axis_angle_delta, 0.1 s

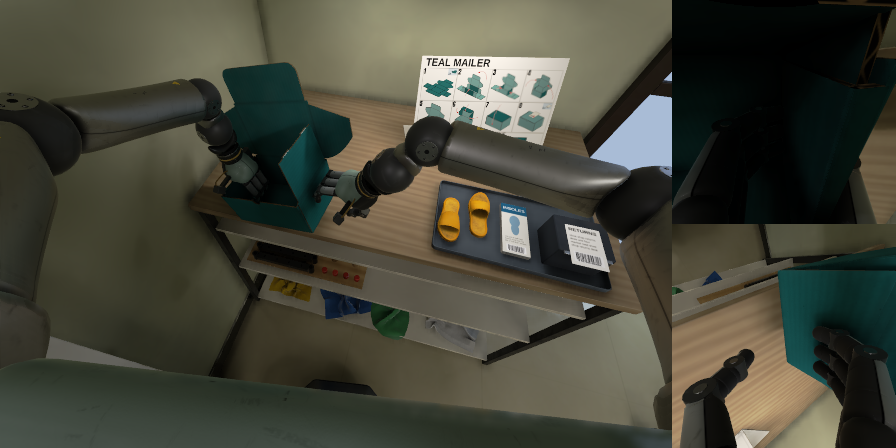R 575 50 943, 35 44 -83, 25 81 54, 70, tips 0 -44 145, 23 41 147, 0 43 146, -23 42 146. L 650 299 858, 4 -15 -99, 35 93 -12, 4, tips 0 16 144, 23 -8 143, 0 -6 143, -23 -4 143. Base. Head 6 54. Camera 128 8 1481, 58 6 -82, 10 -99 0

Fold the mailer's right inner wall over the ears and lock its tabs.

right position: -0.2 -0.6 0.1; rotation: -0.58 -0.57 -0.59 0.9; gripper: 7.3; thumb: 0.0 -0.2 0.0; index: 0.0 2.0 -0.1; middle: 0.0 0.2 0.0; ring: 0.0 0.2 0.0
left position: -0.2 -0.6 -0.2; rotation: -0.71 0.49 -0.51 0.5; gripper: 0.0; thumb: 0.0 -2.3 -1.1; index: 0.0 0.5 -0.2; middle: 0.0 0.4 -0.2; ring: 0.0 0.1 -0.1
base: 0.0 0.0 0.0
head: -0.2 -0.1
